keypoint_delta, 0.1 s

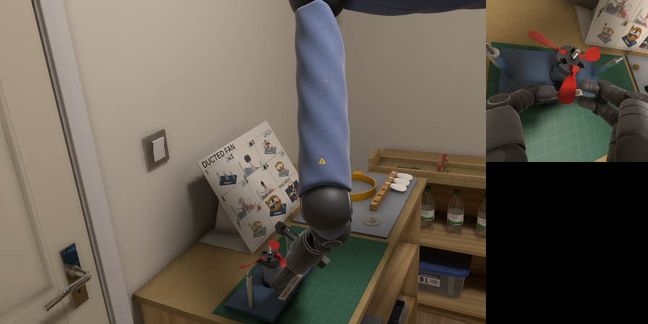R 47 637 945, -30 74 60, 64 -32 70, 37, tips 0 -30 158, 15 29 160, -15 29 160. Base. Camera 705, -3 35 94, 100 10 0

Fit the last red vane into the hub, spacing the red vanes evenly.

R498500499506497508502500499t500503500i500499500m500499499 B500500500
